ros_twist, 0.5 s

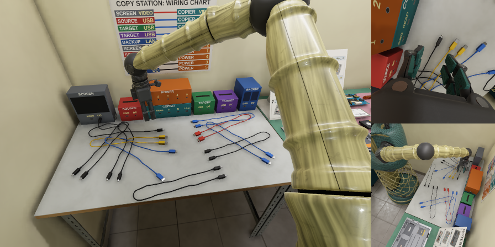R 819 -76 915, 1 -7 -100, -100 0 -1, 52. Base. Head -18 40. Camera 131 -28 1412, 73 -24 -64, -31 -95 0

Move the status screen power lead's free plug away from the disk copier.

twist: {linear: {x: -0.015, y: -0.056, z: -0.001}, angular: {x: 0.00, y: -0.01, z: -0.30}}
gripper: {position: 0.052}
cmd_vel: {linear: {x: 0.000, y: 0.000}, angular: {z: 0.000}}
head: {pan: 0.00, tilt: 0.00}
